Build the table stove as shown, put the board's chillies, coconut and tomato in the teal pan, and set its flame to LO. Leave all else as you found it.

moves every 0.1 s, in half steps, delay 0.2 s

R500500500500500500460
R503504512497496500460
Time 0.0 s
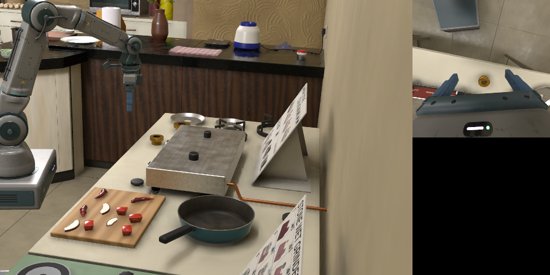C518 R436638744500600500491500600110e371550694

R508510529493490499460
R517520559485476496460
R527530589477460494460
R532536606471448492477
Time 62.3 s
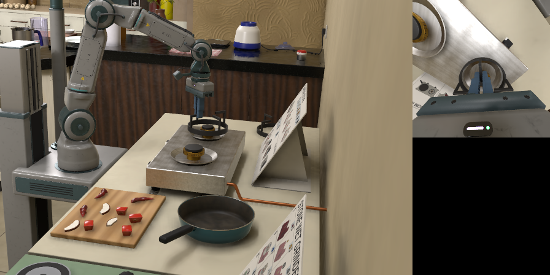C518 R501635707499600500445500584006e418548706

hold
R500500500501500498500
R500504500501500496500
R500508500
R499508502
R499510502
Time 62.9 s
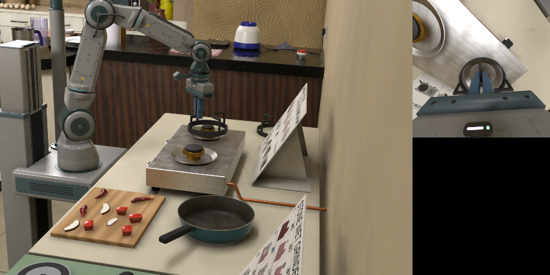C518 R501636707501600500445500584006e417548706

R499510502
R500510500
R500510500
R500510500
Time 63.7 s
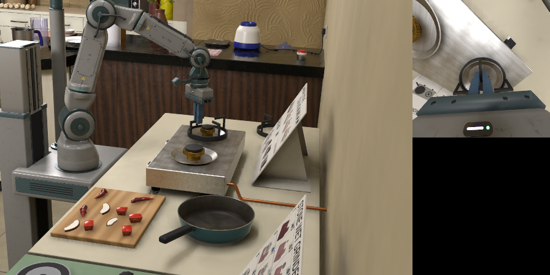C518 R501640708501600500445501584006e419548706

R499502502
R500498500
hold
hold
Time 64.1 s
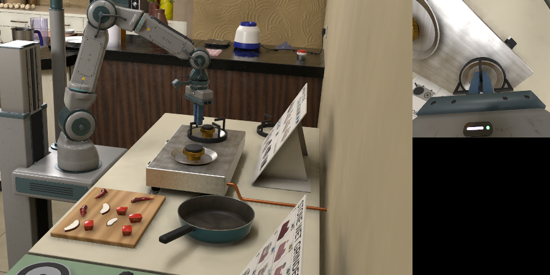C518 R501642708501600500445500584006e419549708

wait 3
R498498499501500498518
R498498499500500500500
R498484499
R505470504500500500500
R520462523502500497500
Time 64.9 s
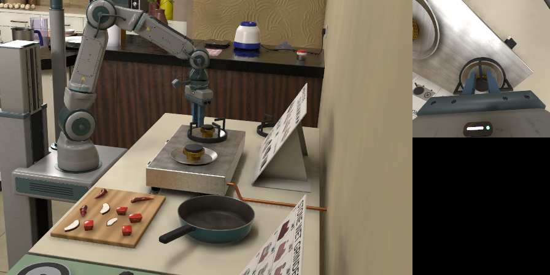C518 R500641708501600500445500584024e418549707

R541466548505500494504
R569476577507500491500
R586482598508500486500
R597490609511500483500
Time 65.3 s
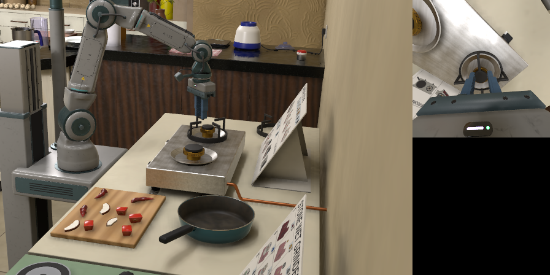C518 R504635712503600502446500584028e419549708

R599498613512498481500
R601506612513498480500
R601514612514500478500
R598520612514500478500
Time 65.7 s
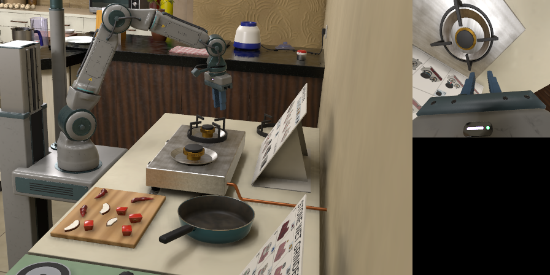C518 R523632733513599508445500584028e430554716

R599524610514500478500e560546550
R597530609514498478500e562554551
R596536608514500478500
R596544605514500478500
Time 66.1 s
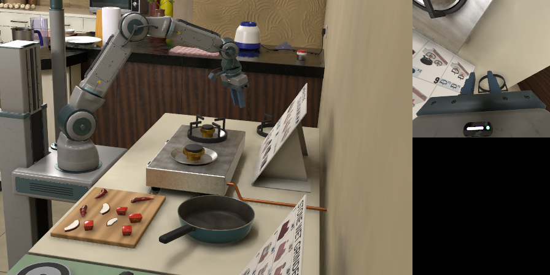C518 R545637758528594518445500583028e447565728

R592548603513500480500
R584552594511500483500
R573548582511500486500
R553538559507500491500
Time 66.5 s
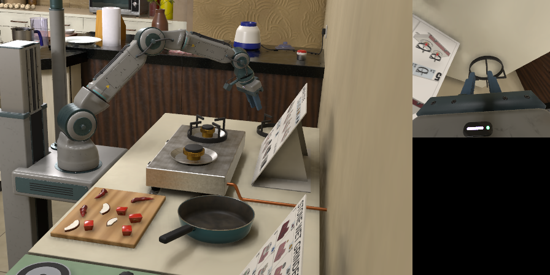C518 R564645779540588526445500583028e460580737

R534526534505500494500
R517512514
hold
R501498498
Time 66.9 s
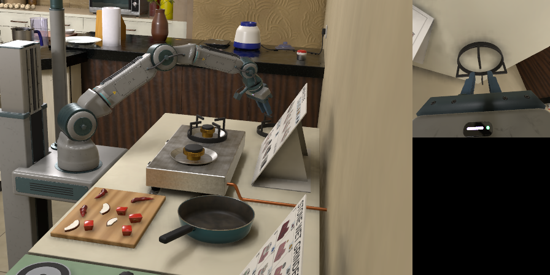C518 R573652790544585530445500583028e466590741

hold
hold
R501512498
R505524497
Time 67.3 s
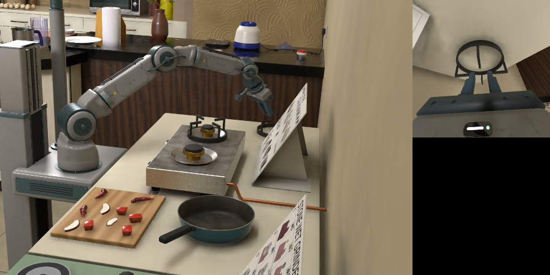C518 R574653790545584530445500583028e466591741

R508538496
R507542498
R503538500
R500526500
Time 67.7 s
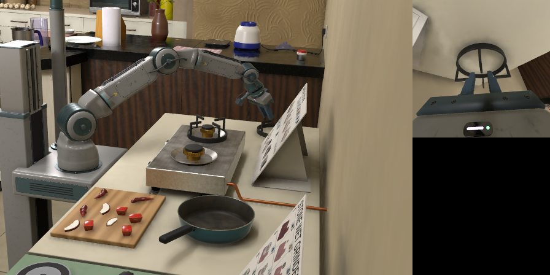C518 R575658790545584530445500583028e467592741

hold
R500504500
hold
R500500500500500500472
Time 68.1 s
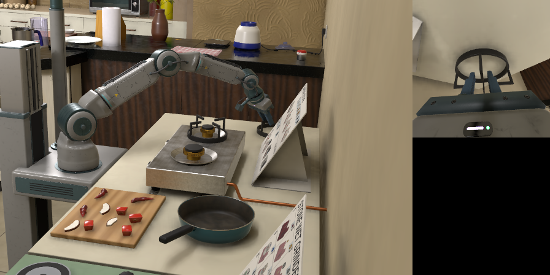C518 R575663790545584530445500583028e468594741

hold
hold
hold
hold
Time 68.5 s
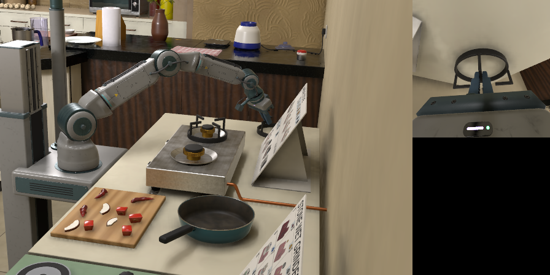C518 R575663790545584530445500583006e468594741

hold
R498480499500502500500
R498456499500504500500
R494418495500510497500
R486390489500516497500
R472374478501522498500
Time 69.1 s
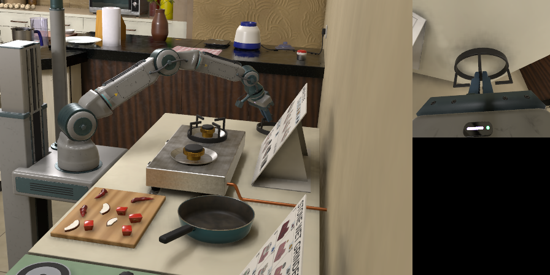C518 R575656789546584528447500585006e467592742

R457374467501526498500
R443384453501530498500e420418501
R432394441501532498500
R423408430501536498500
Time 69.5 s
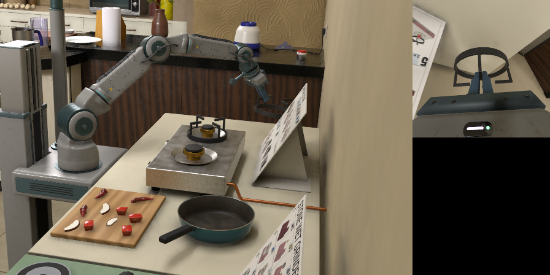C518 R567632783550584519463500593006e454578742

R418420420501536498500
R414434412500538500500
R410446407500538500500
R409458399498540499500
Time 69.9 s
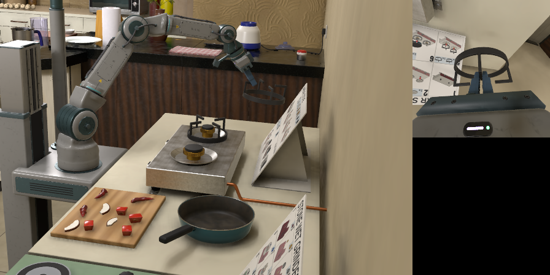C518 R551615768554584507488500599006e435562738

R410468394500540497500
R413478391500542500500
R415486388500542500500
R416492384500542500500
